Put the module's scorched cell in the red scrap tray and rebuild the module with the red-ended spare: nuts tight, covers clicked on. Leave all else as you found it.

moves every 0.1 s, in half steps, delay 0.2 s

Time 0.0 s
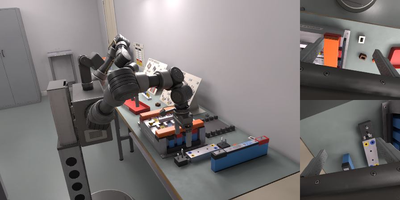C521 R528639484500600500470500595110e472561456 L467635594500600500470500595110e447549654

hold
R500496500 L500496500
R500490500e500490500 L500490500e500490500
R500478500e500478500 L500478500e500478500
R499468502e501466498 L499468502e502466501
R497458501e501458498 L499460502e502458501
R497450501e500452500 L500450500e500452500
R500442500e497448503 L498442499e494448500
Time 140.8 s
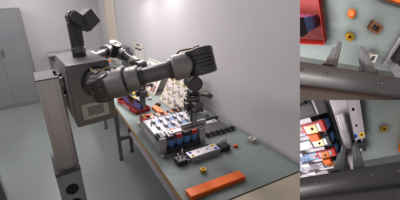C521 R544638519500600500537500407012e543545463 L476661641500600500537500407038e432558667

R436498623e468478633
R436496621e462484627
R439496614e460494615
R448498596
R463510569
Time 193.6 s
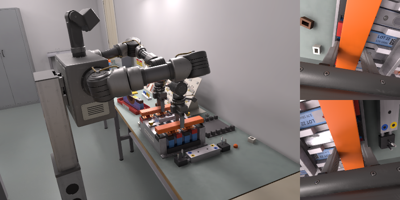C521 R530649537500600500537500407046e543554484 L507650595500600500537500407045e469553634

R500524500 L500524500
R500530500 L498530499
R498530499 L500530500501500498500
R498524499 L500524500
R497522501 L499524502
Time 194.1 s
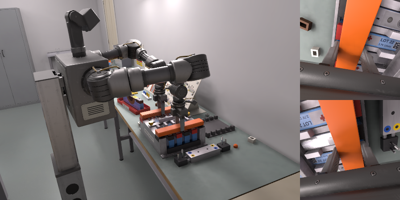C521 R530654537500600500537500407046e543558485 L507655595500600500537500407045e469557634

R497524501
R497522501
R497514501 L499514502
R497504501 L499504502
R497498501 L500500500
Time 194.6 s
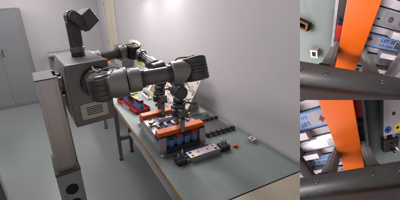C521 R531655537500600500537500407046e543559485 L507655595500600500537500407045e470558634

R497496501 L500496500
R497494501
hold
hold
R497496501500500500517 L499496502500498500517
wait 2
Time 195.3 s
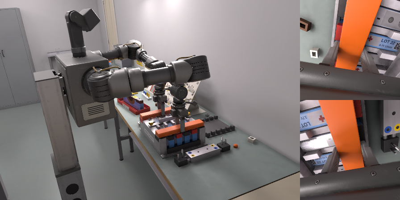C521 R531655537500600500537500407046e543559485 L507655595500600500537500407045e469557634

hold
R498498499
hold
R501492498 L501492498
R501474498 L501474498
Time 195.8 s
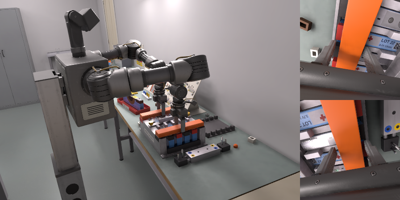C521 R530654537500600500537500407063e543558485 L507654595501600500538500407062e469557634

R500444500 L500444500
R498414499e494432489 L497414501
R499392487500500500528e488406476 L489392511500500500528
R501382468e480384458 L478382524e461404517
R504390439e478396429 L461390545e442398529
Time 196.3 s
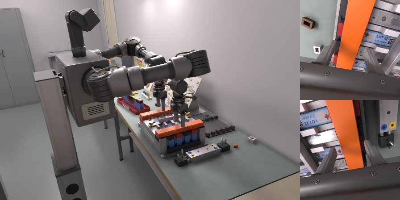C521 R530645537500600500537500407063e543551483 L507645595501600500538500407062e468550635

R506404412e480422400 L443404566e424412548
R508432400e485454389 L436430576
R509464409e489482406 L444464568
R508490435e494496433 L459490551
R507500464 L478500530
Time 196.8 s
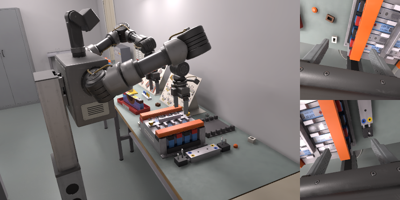C521 R531619521501600501537500407091e538529464 L497620607501600500538500407090e452529644

R503502486
L499500504
hold
hold
R500500500
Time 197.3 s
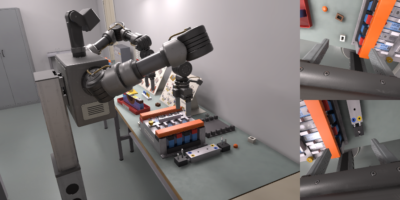C521 R532618512500600500537500407091e537529455 L492618614501600500538500407090e446528650

hold
hold
hold
hold
hold
